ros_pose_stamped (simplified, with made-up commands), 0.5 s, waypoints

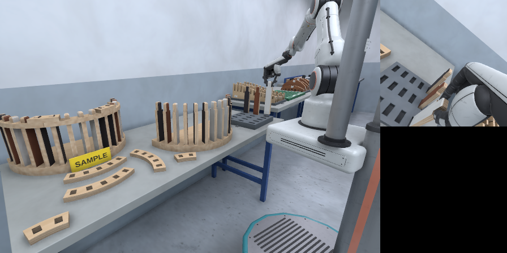R 611 -353 240, 2 0 -100, 97 26 2, 6, tips 22 47 176, 22 85 177, 10 62 91, -14 59 81, -31 59 73. Base. Camera -341 849 402, 83 -47 -31, -50 -87 -2
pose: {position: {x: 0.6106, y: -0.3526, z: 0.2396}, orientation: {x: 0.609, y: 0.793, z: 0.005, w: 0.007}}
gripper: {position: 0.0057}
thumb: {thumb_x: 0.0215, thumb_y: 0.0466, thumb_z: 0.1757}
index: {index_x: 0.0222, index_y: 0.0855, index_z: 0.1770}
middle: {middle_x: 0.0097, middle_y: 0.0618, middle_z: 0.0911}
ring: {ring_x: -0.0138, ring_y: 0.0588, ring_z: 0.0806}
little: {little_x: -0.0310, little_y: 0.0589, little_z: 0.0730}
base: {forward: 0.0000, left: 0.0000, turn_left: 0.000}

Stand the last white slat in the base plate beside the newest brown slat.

pose: {position: {x: 0.6163, y: -0.2711, z: 0.2600}, orientation: {x: 0.515, y: 0.857, z: 0.004, w: 0.005}}
gripper: {position: 0.0000}
thumb: {thumb_x: 0.0239, thumb_y: 0.0716, thumb_z: 0.1675}
index: {index_x: 0.0262, index_y: 0.0613, index_z: 0.1679}
middle: {middle_x: 0.0087, middle_y: 0.0641, middle_z: 0.0884}
ring: {ring_x: -0.0149, ring_y: 0.0611, ring_z: 0.0792}
little: {little_x: -0.0306, little_y: 0.0590, little_z: 0.0726}
base: {forward: 0.0000, left: 0.0003, turn_left: 0.000}
